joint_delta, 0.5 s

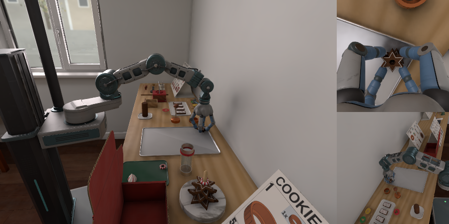R joints -18 36 61 59 0 60 23, 705 -117 28, 0 0 -100, 75 -66 0, 47, tips 0 -33 156, 32 0 157, 0 33 157, -33 0 157. Torso joints 573. Base. Camera 190 -887 540, 33 85 -42, 94 -35 2

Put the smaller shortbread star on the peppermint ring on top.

R502525448530500522486485t500502500i496500499m500495499r503500499 B500500500
